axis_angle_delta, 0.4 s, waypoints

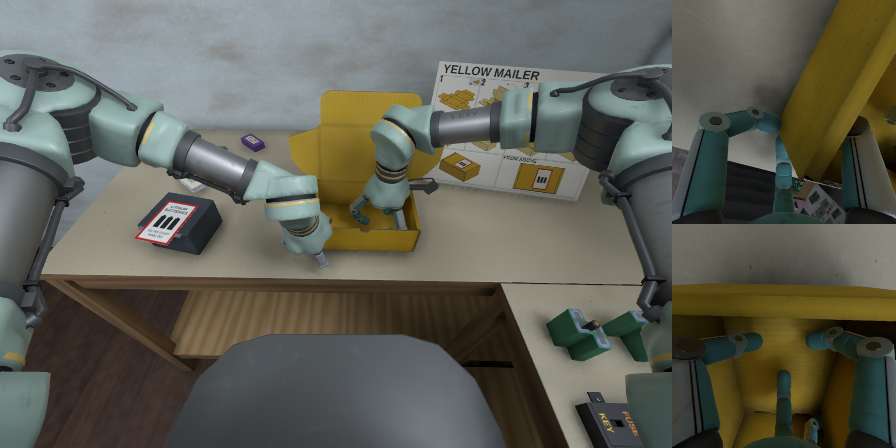R 544 -105 28, 4 0 -100, -86 51 -4, 53, tips 0 -34 136, 30 17 136, -30 17 135. L 478 47 15, 32 -8 -94, 79 -53 31, 9, tips 0 13 129, 16 -3 130, -7 -4 128. Base. Head 0 48. Camera 107 -1 515, 66 0 -75, 0 -100 0

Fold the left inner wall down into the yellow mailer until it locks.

right position: 0.6 3.3 7.9; rotation: 0.34 -0.19 -0.92 9.1; gripper: 4.2; thumb: 0.0 0.2 -0.3; index: -0.7 -0.4 -0.3; middle: 0.5 -0.3 -0.3
left position: -0.1 0.0 0.1; rotation: -0.53 -0.73 0.43 0.4; gripper: 0.0; thumb: 0.0 -0.7 -0.5; index: -1.6 0.8 -1.4; middle: 0.2 0.6 -0.3
base: 0.0 0.0 0.0
head: -0.1 0.0
